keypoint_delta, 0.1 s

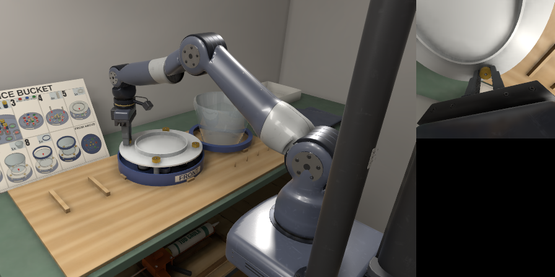R -256 486 1002, 0 100 0, -1 0 -100, 25. Base. Camera 583, 2 42 91, 100 -4 0

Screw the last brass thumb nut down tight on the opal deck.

R500500501508500472492500525 B500500500
